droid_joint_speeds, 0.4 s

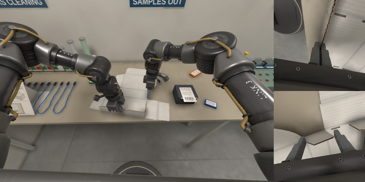R joints 96 0 -117 63 -69 25 73, 580 -62 57, -13 4 -99, -98 14 13, 71. L joints 100 21 -117 117 -55 -1 85, 439 106 56, -2 -18 -98, 99 -14 1, 3. Torso joints 699. Base. Head 2 49. Camera 125 2 591, 65 2 -76, 4 -100 0

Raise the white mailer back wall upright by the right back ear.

[0.08, 0.20, 0.25, 0.66, -0.05, -0.33, 0.43, 0.37, 0.00, 0.00, 0.00, 0.00, 0.00, 0.00, 0.00, 1.00, 0.000, 0.000, 0.000, 0.000, 0.00, 0.00]
